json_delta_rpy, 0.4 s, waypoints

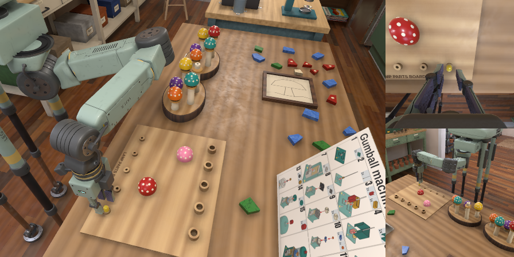R 500 -284 64, 0 0 -100, -6 -100 0, 28. Base. Camera 759 -581 689, -7 70 -71, 99 15 5

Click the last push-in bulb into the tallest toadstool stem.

{"arm": {"position": {"x": 1.0, "y": 1.2, "z": -6.9}, "rotation": {"roll": 0.1, "pitch": 0.0, "yaw": 0.0}, "grip": 0.17}, "base": {"forward": 0.1, "left": 0.0, "turn_left": 0.0}}
